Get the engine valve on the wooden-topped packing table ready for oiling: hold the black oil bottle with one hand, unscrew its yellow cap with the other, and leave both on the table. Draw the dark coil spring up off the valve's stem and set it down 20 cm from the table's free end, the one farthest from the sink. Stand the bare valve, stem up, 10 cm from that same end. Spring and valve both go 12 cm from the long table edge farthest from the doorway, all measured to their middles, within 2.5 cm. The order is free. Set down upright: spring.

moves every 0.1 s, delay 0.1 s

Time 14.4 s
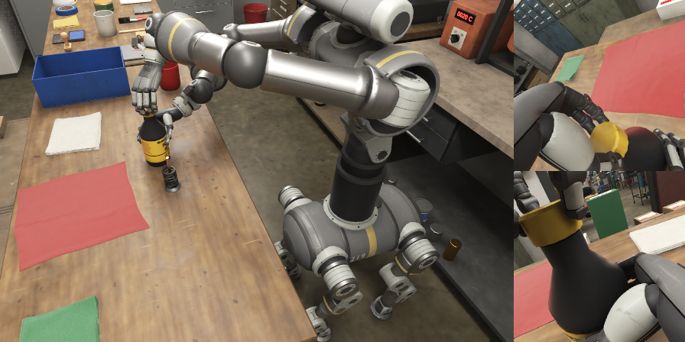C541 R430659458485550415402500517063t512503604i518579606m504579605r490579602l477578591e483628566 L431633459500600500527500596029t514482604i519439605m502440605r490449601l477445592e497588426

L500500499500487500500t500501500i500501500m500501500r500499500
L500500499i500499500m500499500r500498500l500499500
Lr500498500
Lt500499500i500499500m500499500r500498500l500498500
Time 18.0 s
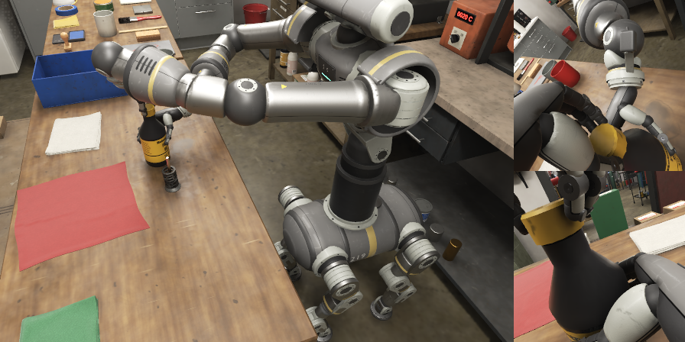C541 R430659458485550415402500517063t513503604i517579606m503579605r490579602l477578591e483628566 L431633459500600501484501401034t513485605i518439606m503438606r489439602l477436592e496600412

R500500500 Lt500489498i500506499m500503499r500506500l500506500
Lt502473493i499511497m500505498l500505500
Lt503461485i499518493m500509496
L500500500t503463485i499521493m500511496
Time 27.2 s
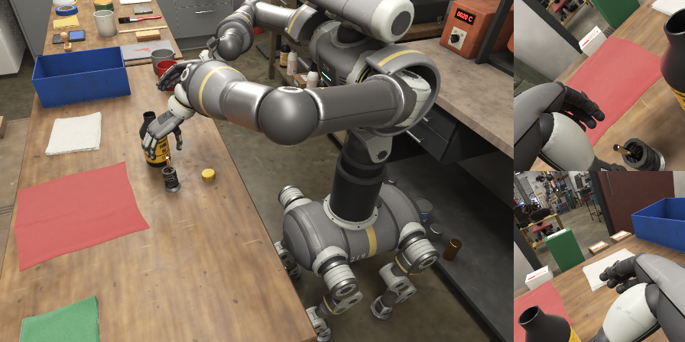C541 R444633485462550422410500544081t512489603i518589604m503590605r489590602l476588586e500613585 L445647431500600500594500533051t513493605i517429606m503429606r489428602l477427591e514586376

L499523501t500494500i500503500m500502499
L499525501t500498500i500501500m500501500
L500525500t500497500i500503500m500501500e496512501
L500525500t500500499m500501500r500502500l500502500e496511502
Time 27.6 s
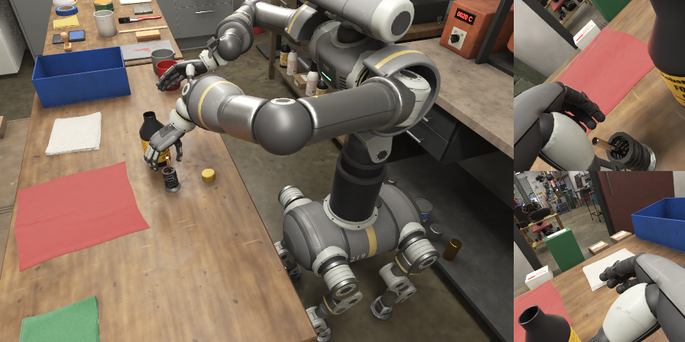C541 R444633485462550422410500544081t512489603i518589604m503590605r489590602l476588586e500613585 L445657431500600500594500533046t513490605i517431605m503431605r489430602l477429592e512592376

L500521501t500496500i500505500m500505500r500505500l500505500e497511502
L500516500t500496500i500505500m500505500r500505500l500505500e498508501
L501508500t500495500i500505500m500505500r500505500l499505500
L500503500t500496500i500505500m500505500r500505500l499505500
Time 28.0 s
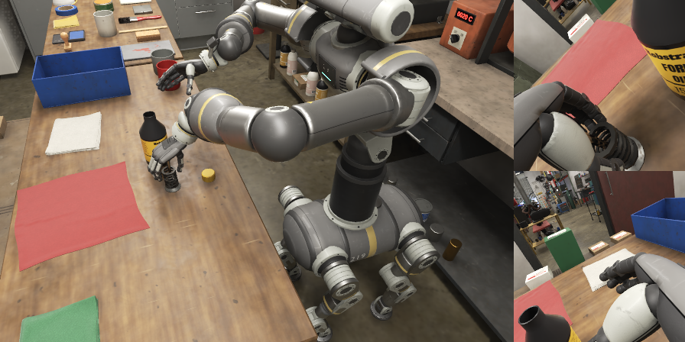C541 R444633485462550422410500544081t512489603i518589604m503590605r489590602l476588586e500613585 L445664431500600500594500533037t513486605i517437605m503436605r489435602l477434592e511596377

Lt500496500i500505500m500505500r500505500l500505500
Lt500501500i501500500m500505500r500506500l500505500
Lt500499500i500501500m500501500r500506500l500505500
Lt500494499i500503499
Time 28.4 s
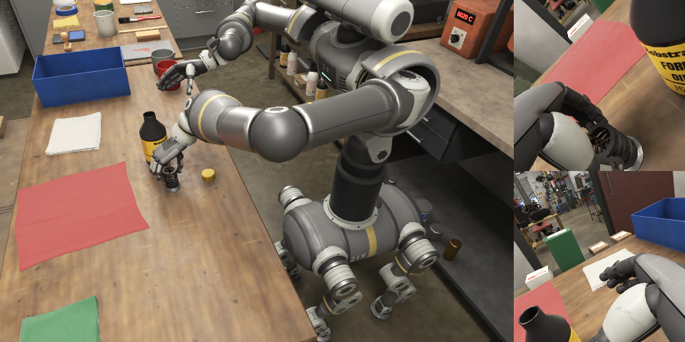C541 R444633485462550422410500544081t512489603i518589604m503590605r489590602l476588586e500613586 L445664431500600500594500533034t513486605i518439605m503440606r489442602l477441592e511596377

Lt501488498i500505499m500501499
L500499500t500490498
L500494500i500505499m500503499r500501500l500501500
L500487500i499506499m500504499
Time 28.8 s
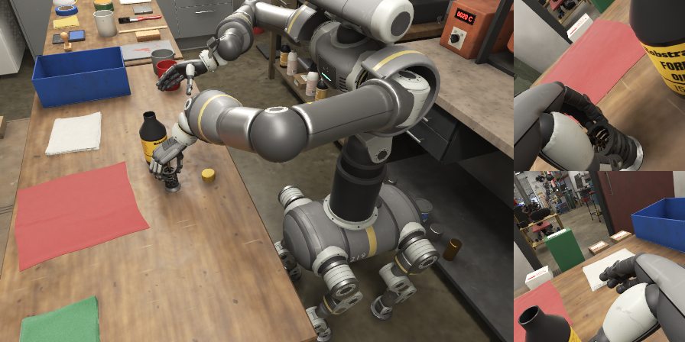C541 R443633485462550422410500544081t512489603i518589604m503590605r489590602l476588586e500613585 L445664431500600500594500533031t513483604i518439605m503439605r489444602l477442592e511596377

L500480500
L500475500
L500469500
L500465500t501490498i500506499e506479499
